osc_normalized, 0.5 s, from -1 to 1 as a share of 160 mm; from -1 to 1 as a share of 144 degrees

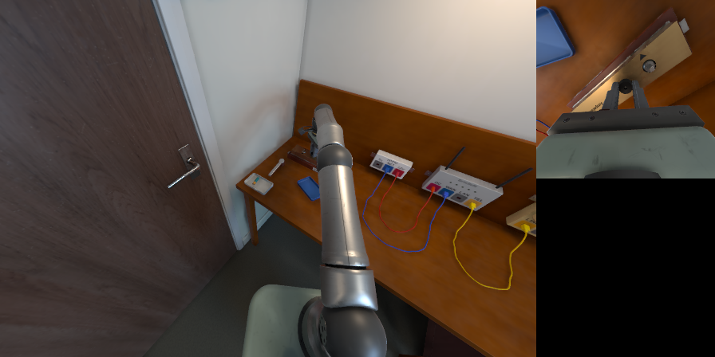R 766 -4 835, 0 0 -100, 93 37 0, 23. Camera 11 158 1459, 66 7 -75, 10 -99 0

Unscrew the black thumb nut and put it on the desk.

[0.001, 0.001, 0.001, -0.001, 0.000, 0.421, 1.00]
